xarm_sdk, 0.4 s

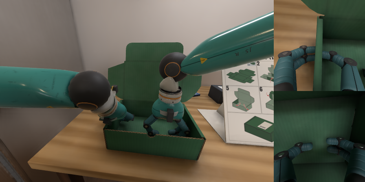R 455 -43 -2, 1 1 -100, 1 -100 -1, 31, tips 0 -24 126, 12 23 127, -12 25 127. L 500 123 18, 62 0 -79, 1 -100 0, 6, tips 0 10 128, 12 -14 130, -12 -14 129. Base. Head 8 23. Camera 197 13 273, 91 13 -39, 14 -99 0
right.set_servo_cartesian([454.6, -42.9, -1.9, -179.7, -0.3, 0.3])
right.set_gripper_position(212)
right.move_thumb(0.0, -24.3, 125.7)
right.move_index(11.5, 23.2, 126.7)
right.move_middle(-11.5, 25.3, 126.5)
left.set_servo_cartesian([500.1, 123.4, 18.4, 180.0, -38.2, 0.4])
left.set_gripper_position(42)
left.move_thumb(0.0, 9.7, 128.0)
left.move_index(11.5, -13.6, 129.6)
left.move_middle(-11.5, -13.6, 129.5)
base.move(0.0, 0.0, 0.0)
head.move(8.0, 23.0)

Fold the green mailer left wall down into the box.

right.set_servo_cartesian([451.6, -44.2, -0.9, -179.5, 0.3, 0.3])
right.set_gripper_position(279)
right.move_thumb(0.0, -30.1, 129.5)
right.move_index(11.5, 28.2, 130.5)
right.move_middle(-11.5, 27.5, 130.3)
left.set_servo_cartesian([499.4, 125.4, 8.9, 180.3, -41.9, 0.2])
left.set_gripper_position(0)
left.move_thumb(0.0, 5.7, 126.0)
left.move_index(11.5, -8.6, 128.6)
left.move_middle(-11.5, -8.6, 128.5)
base.move(-0.1, 0.0, 0.0)
head.move(7.8, 23.0)
